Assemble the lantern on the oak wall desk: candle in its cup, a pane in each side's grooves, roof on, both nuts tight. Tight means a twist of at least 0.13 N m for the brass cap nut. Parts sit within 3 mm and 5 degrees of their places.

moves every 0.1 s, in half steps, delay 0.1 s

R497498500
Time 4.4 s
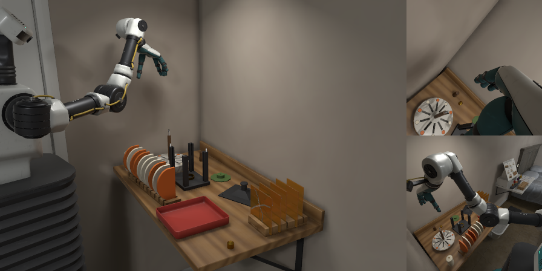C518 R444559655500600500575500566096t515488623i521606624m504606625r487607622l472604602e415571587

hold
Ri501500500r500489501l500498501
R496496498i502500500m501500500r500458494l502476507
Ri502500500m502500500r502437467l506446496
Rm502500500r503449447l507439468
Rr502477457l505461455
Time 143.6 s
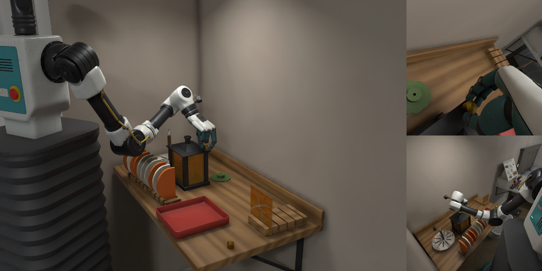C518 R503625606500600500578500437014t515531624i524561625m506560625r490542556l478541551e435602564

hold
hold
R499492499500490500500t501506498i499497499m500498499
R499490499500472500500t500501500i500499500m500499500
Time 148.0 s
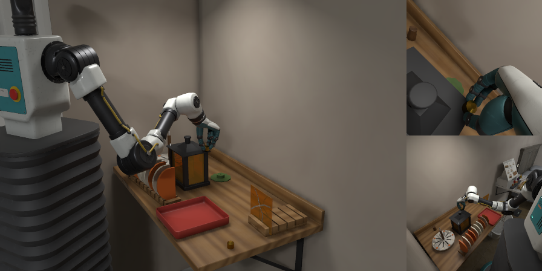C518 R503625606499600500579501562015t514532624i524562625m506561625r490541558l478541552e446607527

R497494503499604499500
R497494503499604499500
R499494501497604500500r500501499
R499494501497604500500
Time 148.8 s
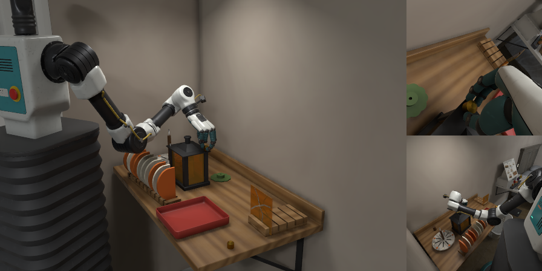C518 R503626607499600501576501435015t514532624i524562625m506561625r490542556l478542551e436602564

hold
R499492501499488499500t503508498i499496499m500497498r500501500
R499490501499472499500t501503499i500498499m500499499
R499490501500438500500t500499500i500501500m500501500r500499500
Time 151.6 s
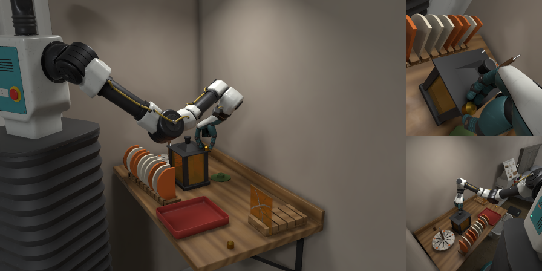C518 R503625607500600500411500546024t515527624i524566625m506566625r491540566l479539560e469586545

R499500499500508500500t500504500i500496500
R497498500500522500500t500499500i500496500m500496500
R496498498499554499500t500503499i500499500m500499500
R497496497500584497500t501508498i499498499m500499499r499500497l500500498
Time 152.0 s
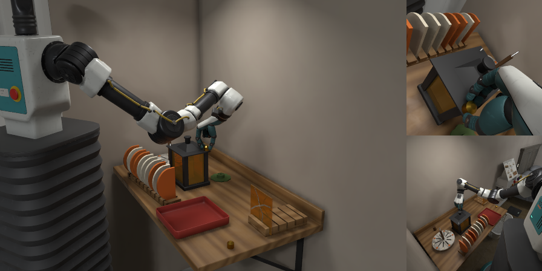C518 R503625607500600500415500552018t515529624i524562625m506562625r491540566l479539560e469587543

R497496497501598499500t501512497i499497499m500498499l500500497
R496496498503602500500m500496498r500500497l501500497
R497496500503600500500i499495498m500495498r500500497l501501497
R496496501501600499500t502509498i499494498m500494498r500500497
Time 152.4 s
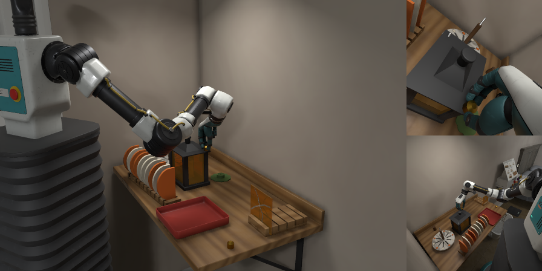C518 R503625606500600499473501596015t514532624i524563625m506563625r490540563l479539557e467590518

R497496503500600500500r500500497l500500498
R497496503500602500500r500500497l500500498
R499496501501602499500
R499496501500604497500t503510497m499495498r500501497l500501498
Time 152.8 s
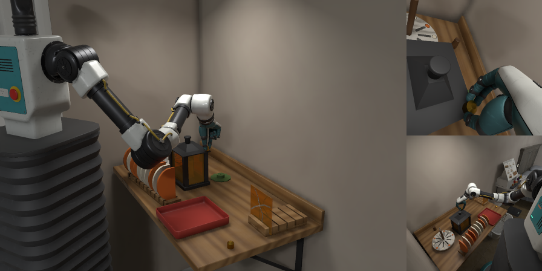C518 R503625606499600499534501594015t514532624i524562625m507562625r490540560l479539554e459597516

R499496501499606499500
R499496501499604499500
R499496501499604499500r500501499l500501499
R499496501497604500500
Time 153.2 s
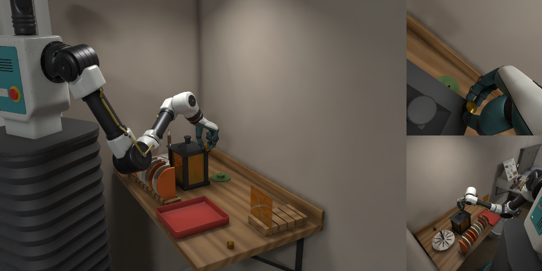C518 R503625606499600501589501546015t515532624i524562625m506561625r490541557l479540552e441608533

R499494501497604500500
R499494501496604498500r499501499l500501499
R500494500497602497500
R499494499499598499500
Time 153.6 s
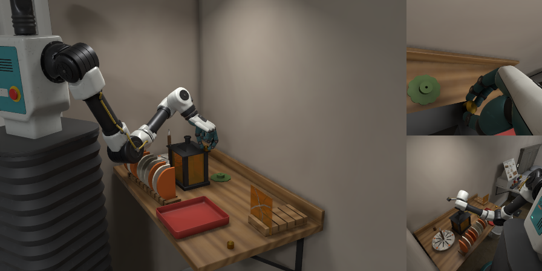C518 R503625606499600501597501474015t515532624i524562625m506561625r490542557l478541551e434607554

R499494499499566499500
R499494499497530500500
hold
hold
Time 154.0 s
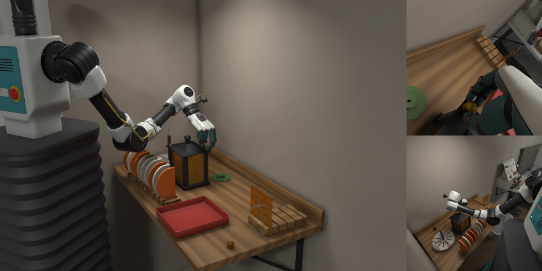C518 R503625607500600500574501433015t515531624i524561625m506561624r490542556l478542551e436602564

R499492499500488500500t501508498i499497499m500497499r500501500
R499490499500472500500t500503500i500499500m500499500
R499490499500438500500t500499500i500501500m500501500r500499500
R497492500500406500500t499498500i500503500m500503500r500499500
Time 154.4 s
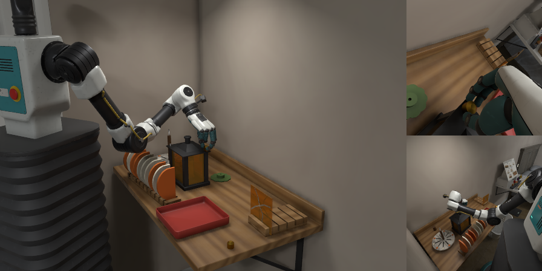C518 R503625607499600500582501443016t516530625i524562625m506561625r490543556l478542551e435604560

R496494498500388500500
R497496497501386499500
R499498499501384499500m500501500
R497498500500384500500m500501500r500500501l500500501
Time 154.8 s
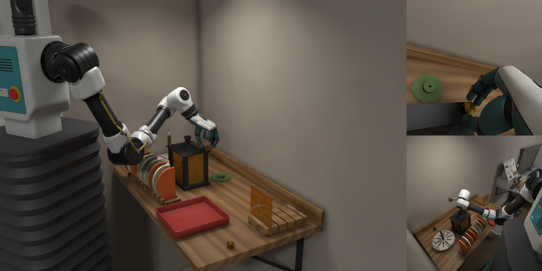C518 R503624606499600500600501508021t515528624i523564625m506564625r490542556l478542551e436609545

R496496501500388500500
R496496501501390501500r500499502
R496496501501392501500t500499500i500501500m500501500r500499504l501497503
R496496501501394501500l501498503
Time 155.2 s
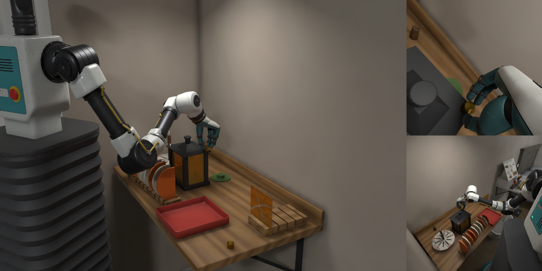C518 R503624606500600499562501578021t515528624i523565625m506565625r490542557l478542552e451603522

R499498501503396503500l501498505
R499496501503398503500r500500502l500499504
R499496501500400503500m501501501r500500502l500499504
R499496501500398503500r500500502l500500502
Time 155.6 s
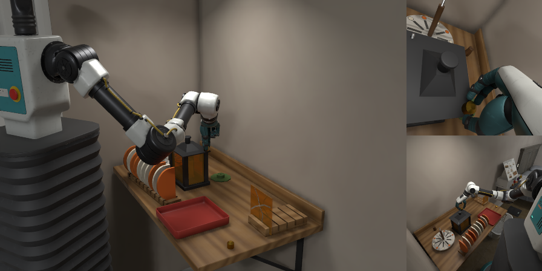C518 R503625606501600499493501600023t515528624i523566625m506565625r490541561l478539557e466591516

R499496501501396501500r500500502l501500502
R499496501501390501500r500500502
R496496501499400501500r500500502
R496494501499440501500r500500502
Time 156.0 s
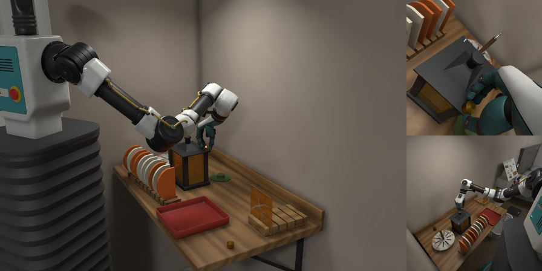C518 R504625606501600500426501568024t515528624i523566625m507566626r490541564l479539559e470588535

hold
hold
R496496496
Rt500503500i500499501m500497500
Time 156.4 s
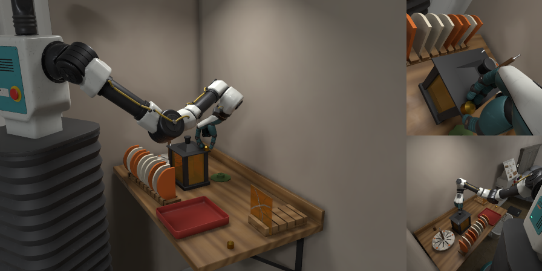C518 R503624607501600500411500546024t515528624i523566625m507566626r490541566l479539560e469586545

R494498500t500505500i500497501m500494500
R494502500i500496500
R494502500500506500500t501500500m500498500
R496500498500516500500t501505499i500498499m499498499l500500499
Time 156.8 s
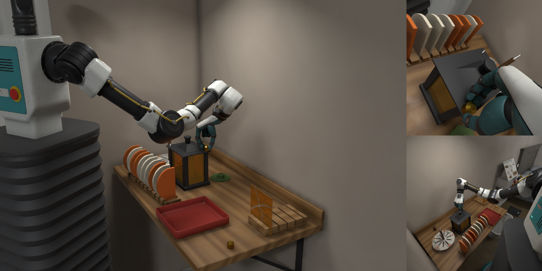C518 R503625606501600500411501546018t515530625i524563626m507562626r490541566l479539560e469586545

R497496497500544500500t501510497i500497499m499497498r500500497l500500498
R497496497500576500500t501513496i499496498m500496497l501500497
R496496498500596500500i499496499m500496498r500500497
R496496498501602501500t502511497i499495499m500494498r500500497l501501497
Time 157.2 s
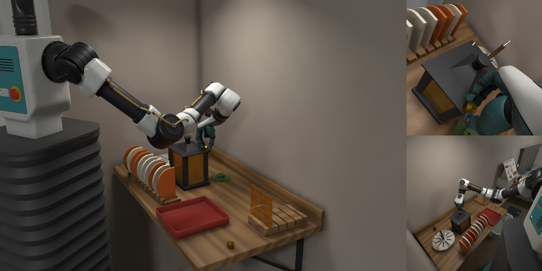C518 R503625606501600499429501571015t514532624i524561625m506562625r490541564l479539558e469588534

R497496500503602500500
R496496501501600499500t503510498r500500497l500500498
R496496501501600499500i499494498r500500497l500500498
R496496501501602499500
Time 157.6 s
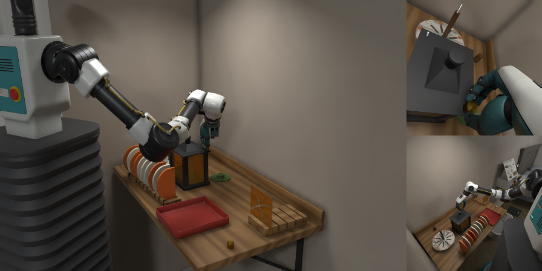C518 R503625606500600499493501600015t513532624i524561625m506562625r490541561l479540555e466591516

R497496500501602499500r500501497l500501498
R497496500499604499500
R499496501499604499500
R499496501499604499500t503510497r499501499l500501499
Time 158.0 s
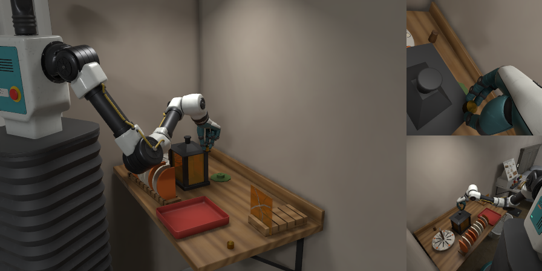C518 R503625606499600500561500579015t514532624i524562625m506562626r490541557l479540552e452603521

R497496500499602499500
R497496500499604499500
R497496500497606500500r500501499l500501499
R497496500497604500500
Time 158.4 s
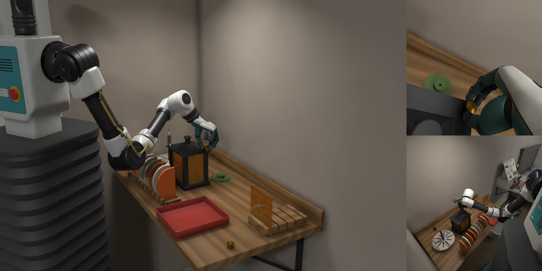C518 R503625606499600501600501507015t515532624i524562625m506562625r490542556l478541551e434609547

R497496500497602500500
R499496499499604499500t501508497m500496498
R499494499499578499500t501507498i499495499
R497494497499536499500m500497499
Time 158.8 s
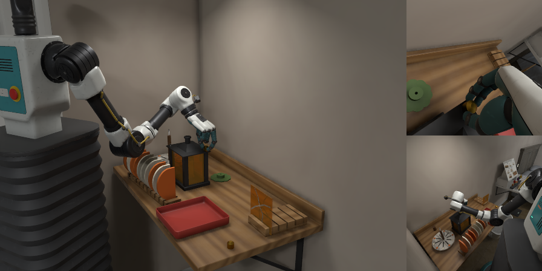C518 R503625607499600501584501445015t515532624i524561625m506561625r490543556l478542551e435604561

R496494498t501508498i499496499
hold
Rt501509498
R496494498500498500500t501507498i499497499m500498499
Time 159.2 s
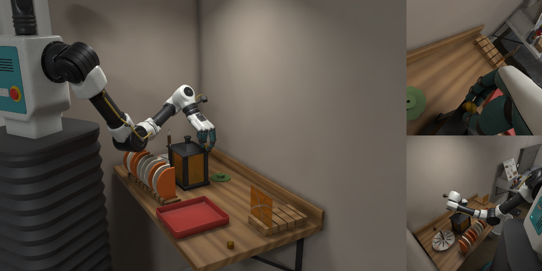C518 R503625606500600501574500433015t515531624i524561625m506561625r490543556l478542551e436602564

R496492498500488500500t500502500i500499500m500499500
R497490497500470500500t500498500i500501500m500501500
R499492499500434500500t500496500i500503500m500503500
R497494500500402500500m500504500
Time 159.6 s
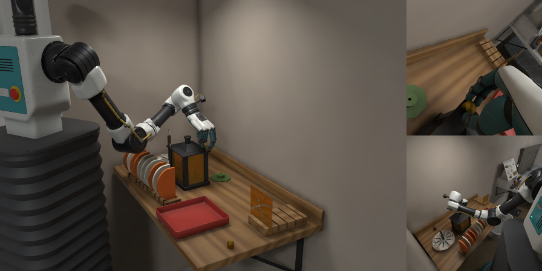C518 R503625606500600500583501445018t515529625i524563626m506562626r490543556l478542551e434605559

R497496500500390500500
R499496499501386499500i500502500m500502500r500499502l500499502
R499496499501384499500i500501500r500499504l500499503
R497496500501384499500r500497505l501498506
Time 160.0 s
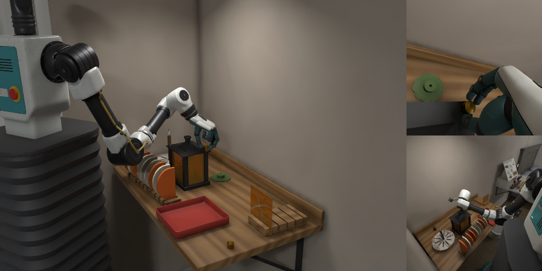C518 R503624606499600500600501510023t515527624i524565626m506566626r490542556l478542551e435609545

R496496501501386501500r500499506l501499503
R496496501501390501500
R496496501501394501500r500501503l500500502
R497496500501396501500r500500502
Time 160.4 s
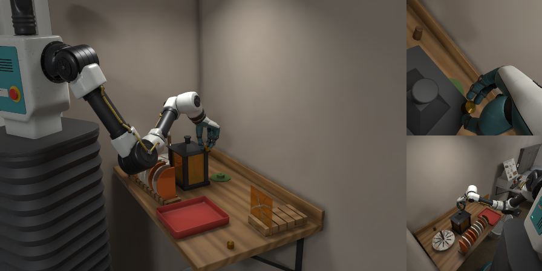C518 R503624606500600499561501580024t515527624i524566626m506566626r490540563l478540556e452603521

R499496501501398501500r500500502
R500496503503400503500l500500502
R500496503501400504500r500500501
R500496500500396503500
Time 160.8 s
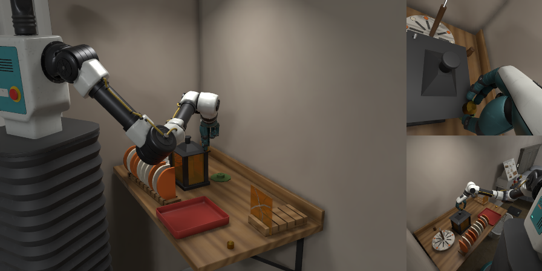C518 R503625606501600499491501600024t515527624i524566626m506566626r490541565l478540558e466591516

R499494501501394501500l501499501
R497496503501390501500
R496494501500404503500
R496494501499444501500
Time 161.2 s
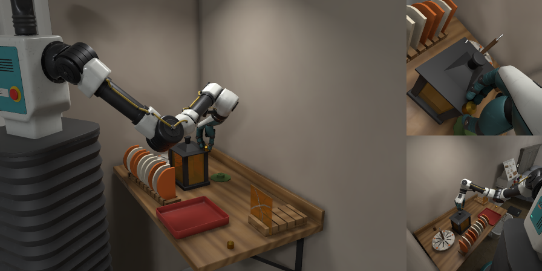C518 R503625606501600500425501566024t515527624i524566626m506566626r490540566l479539560e470588536

R496494498
hold
hold
hold
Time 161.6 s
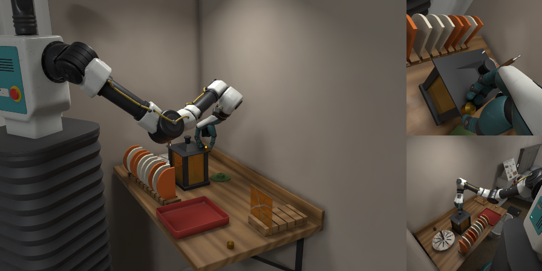C518 R503624606500600500411500546024t515527624i524566626m506566626r490540566l479539560e469586545

hold
R499500501t500505500i500494500m500494500
R499502501500502500500
R499502501500510500500i500494500m500494500
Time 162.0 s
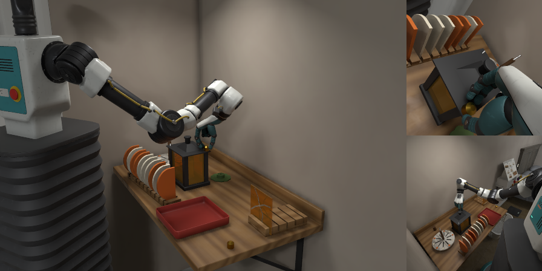C518 R503625606500600500411500546019t515529624i524563626m506563626r490540566l479539560e469586545

R497498500500522500500t500502499i499499499m500499499
R499498499500552500500t500507498i499497498m500498498r500500499l500500499
R497498497500584500500t501511497i499495498m500497498r500500497l501500497
R497496497500600500500t502511497
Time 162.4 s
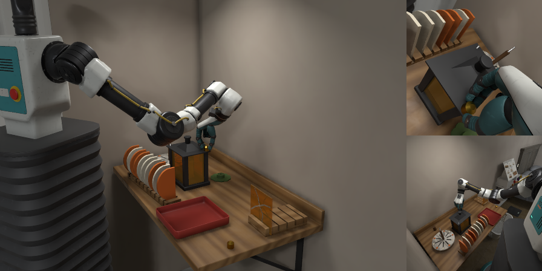C518 R503625607500600499421500562017t515530624i524562625m506561625r490540566l479539560e469587539

R497496497501604499500m500496498r500500497l501500497
R496496498501602499500i499494498r500500497l501500497
R494496500501600499500i498493498
R496496501501600499500m499495498r500500497l500500498
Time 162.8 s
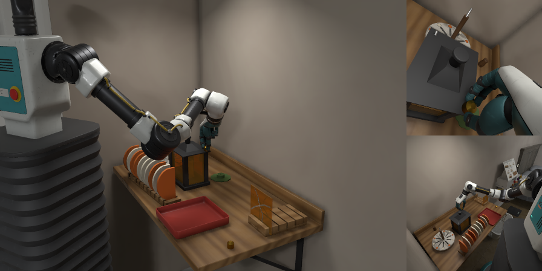C518 R503625606500600499482501598015t514532624i524562625m507562625r490540562l479539556e467590518

R496496501501602499500l500500498
R496496501501604499500r500501497l500500498
R499496501501602499500
R499496501499602499500
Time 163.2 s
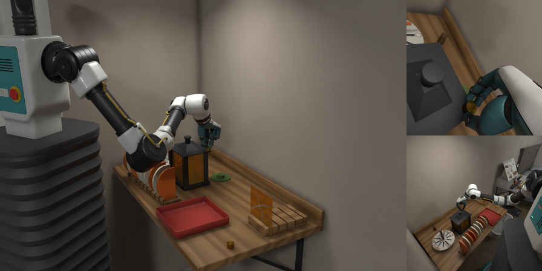C518 R503625606499600500551500586015t514532624i524561625m506561625r490540559l479539553e455600518

R499496501497604500500t503510498r499501498l500501499
R499496501497604500500
R499496501499606499500
R497496500497604497500m500497499r500502499l500501499
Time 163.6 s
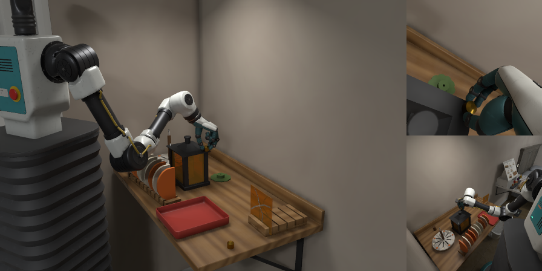C518 R503625606499600501596501529015t515531624i523561625m506560624r490541557l479540552e438609538

R497496500497604500500
R497496500497604500500
R497496500497600500500
R497496500499566499500
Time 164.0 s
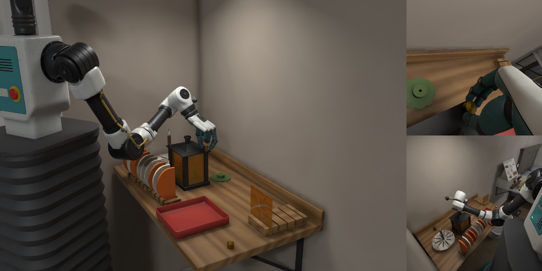C518 R503625606499600501590501457015t515531624i523561625m506561625r490543556l478541551e434606558

R497494500499528499500
hold
hold
hold
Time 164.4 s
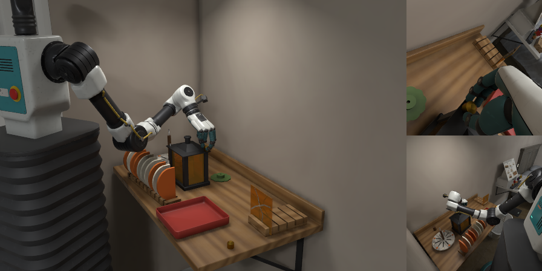C518 R503625607500600500574500432015t515531624i523561625m505561625r490543556l478541551e436602565

hold
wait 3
R497492497500488500500t501506498i500497499m500498499
R497488497500472500500t500501500i500499500m500499500
R499490499500442500500t500498500i500502500m500502500
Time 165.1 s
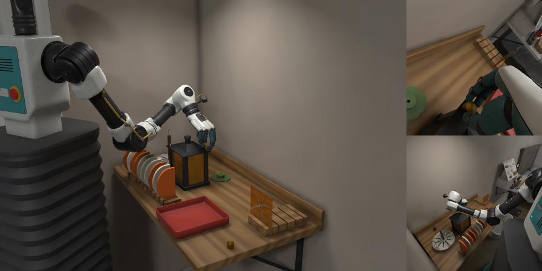C518 R503625606500600500578500437016t516531624i524561625m505561625r490543556l478541551e435603563

R499492499500414500500t499497500i500504500m500504500
R497496497500400500500
R497496497501396499500i500502500
R497498500501394499500i500501500m500501500r500499502l500499502
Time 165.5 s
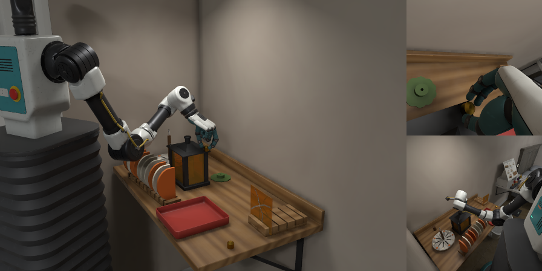C518 R503624606499600500600501493022t515528625i524565626m505564625r490543556l478541551e435609547

R497498500500396500500r500498506l500498505
R497496500500394500500m501501500r500499504
R497496500501394501500r500497504
R496498501501394501500r500498504l501500502
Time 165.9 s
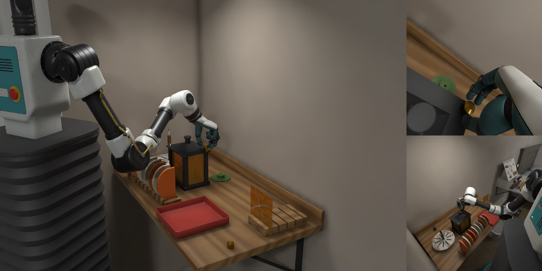C518 R503624606500600499583500556023t515527624i524566626m506565625r490541560l478539555e444607530

R497498500501396501500
R497496500501398501500l501500502
R499496501501400504500r500500502
R499496501501402504500r500501502l500500502
